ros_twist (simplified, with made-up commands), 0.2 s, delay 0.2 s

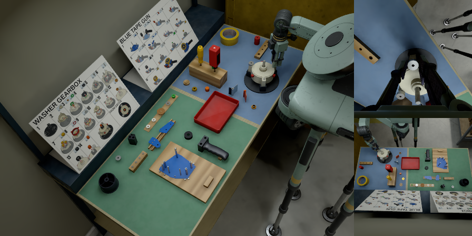R 430 -271 105, 1 0 -100, -75 66 0, 29. Base. Camera 40 950 1343, 40 -45 -80, -82 -56 -10

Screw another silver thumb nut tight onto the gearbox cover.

twist: {linear: {x: 0.001, y: -0.001, z: 0.002}, angular: {x: -0.03, y: -0.03, z: 2.15}}
gripper: {position: 0.032}
cmd_vel: {linear: {x: 0.000, y: 0.000}, angular: {z: 0.00}}
